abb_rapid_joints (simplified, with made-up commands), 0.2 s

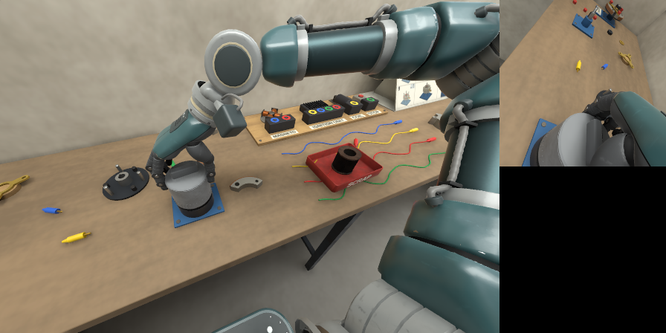R joints 136 44 -113 121 132 -48 -15, 380 5 93, 0 0 -100, 18 98 0, 72, tips 17 8 125, 22 94 125, 4 95 125, -13 89 122, -28 90 109. Torso joints 448. Base. Head -20 45. Camera 128 -30 352, 66 -24 -71, -34 -94 0
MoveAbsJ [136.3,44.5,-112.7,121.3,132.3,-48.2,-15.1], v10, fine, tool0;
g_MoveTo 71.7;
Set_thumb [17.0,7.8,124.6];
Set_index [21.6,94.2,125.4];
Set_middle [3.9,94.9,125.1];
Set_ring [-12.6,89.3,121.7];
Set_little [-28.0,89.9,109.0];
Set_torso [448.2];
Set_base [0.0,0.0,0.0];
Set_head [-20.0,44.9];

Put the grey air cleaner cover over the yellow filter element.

MoveAbsJ [152.4,38.8,-125.9,128.5,120.1,-37.3,20.6], v400, fine, tool0;
g_MoveTo 57.1;
Set_thumb [18.7,47.5,116.3];
Set_index [20.3,68.5,125.3];
Set_middle [4.5,79.6,124.3];
Set_ring [-11.8,84.0,121.9];
Set_little [-27.9,89.9,109.2];
Set_base [0.0,-0.1,0.0];
